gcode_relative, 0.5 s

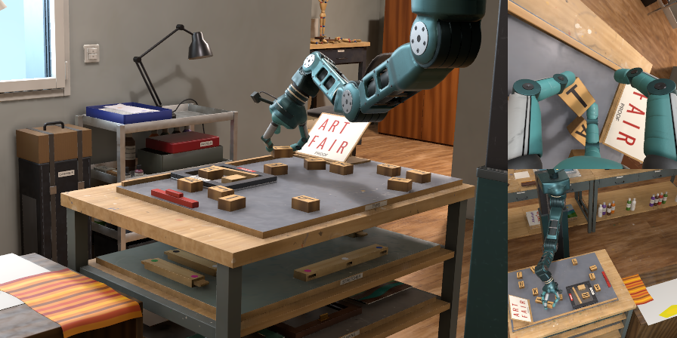R 706 -274 939, 50 -33 -80, -15 -94 30, 59, tips 0 -36 153, 37 21 152, -31 18 152. Base. Camera -729 1382 1347, 66 -72 -22, -73 -68 3

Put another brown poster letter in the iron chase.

G91 G1 X-12.1 Y111.0 Z19.0 A0.2 B-0.1 C13.8 S44.4
